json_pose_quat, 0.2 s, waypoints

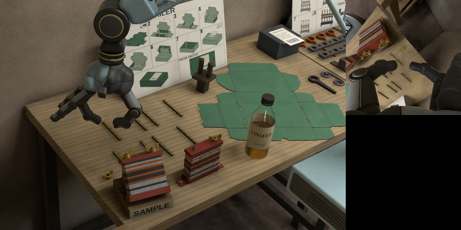R 540 515 179, -7 9 -99, 70 71 1, 29, tips 0 -27 158, 30 125 157, 0 25 160, -30 124 157. Base. Camera -396 1070 1030, 62 -51 -60, -58 -81 8
{"arm": {"position": [0.540, 0.515, 0.179], "rotation": [0.050, -0.380, -0.923, -0.028], "gripper": 0.029, "thumb": [0.000, -0.027, 0.158], "index": [0.030, 0.125, 0.157], "middle": [0.000, 0.025, 0.160], "ring": [-0.030, 0.124, 0.157]}, "base": [0.000, 0.000, 0.000]}

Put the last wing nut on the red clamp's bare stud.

{"arm": {"position": [0.540, 0.514, 0.122], "rotation": [0.052, -0.347, -0.936, -0.033], "middle": [0.000, 0.025, 0.161]}}
